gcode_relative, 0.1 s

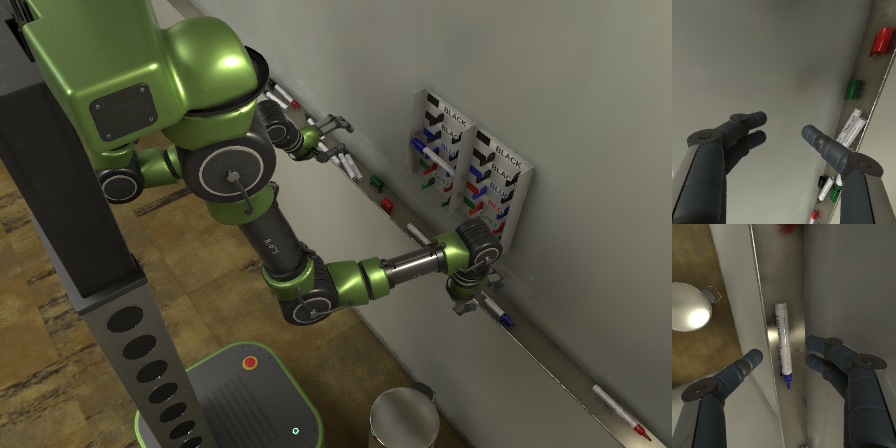R 559 -343 41, 54 0 -84, 84 0 54, 46, tips 0 -32 146, 12 31 146, -12 31 147. L 528 147 181, 95 -2 -30, -30 0 -95, 38, tips 0 28 145, 12 -27 147, -12 -27 146. Base. Camera -129 -796 1153, 37 55 -75, 82 -57 -2

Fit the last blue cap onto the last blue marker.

T2 G91 G1 X-0.4 Y25.3 Z-8.5 A0.2 B2.4 C0.1 S37.8
